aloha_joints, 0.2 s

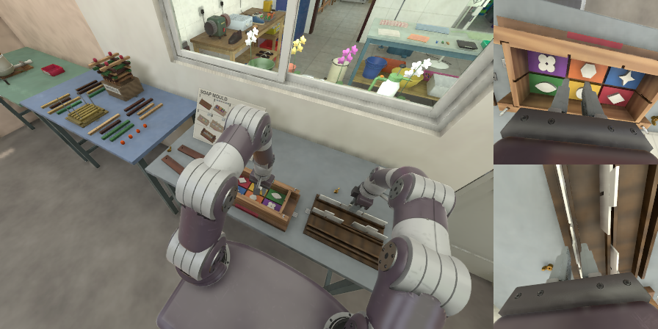R joints 2 58 21 60 0 41 -92, 564 -203 65, 0 0 -100, -100 0 0, 21. L joints 0 29 39 91 0 21 0, 428 191 87, 0 0 -100, 0 100 0, 26. Torso joints 824. Base. Camera 11 36 836, 55 30 -78, 47 -88 0
[0.005, 0.514, 0.687, 1.580, -0.003, 0.362, 0.000, 0.28, 0.030, 1.014, 0.359, 1.047, 0.004, 0.718, -1.601, 0.23, 0.824, 0.000, 0.000, 0.000]

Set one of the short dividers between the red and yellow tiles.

[0.005, 0.514, 0.687, 1.580, -0.003, 0.362, 0.000, 0.28, 0.030, 1.014, 0.359, 1.047, 0.003, 0.720, -1.600, 0.00, 0.824, 0.000, 0.000, 0.000]
